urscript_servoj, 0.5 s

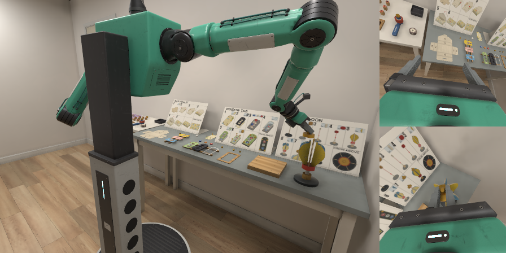R joints 17 96 -58 112 14 -56 -63, 441 -688 268, 47 -61 -64, -80 -60 -1, 15. L joints -29 19 59 121 78 -80 145, 330 560 302, 76 -22 -61, -17 -97 15, 110. Torso joints 856. Base. Camera -573 -678 500, 81 52 -26, 55 -84 2
servoj([0.2947, 1.6670, -1.0054, 1.9526, 0.2498, -0.9814, -1.1039]) # right
rq_move(220) # right
servoj([-0.4994, 0.3370, 1.0341, 2.1103, 1.3580, -1.3922, 2.5235]) # left
rq_move(0) # left
set_torso([0.856])
set_base([0.000, 0.000, 0.0000])

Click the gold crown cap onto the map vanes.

servoj([0.2963, 1.6225, -0.9901, 1.8510, 0.2592, -0.9246, -1.1509]) # right
rq_move(255) # right
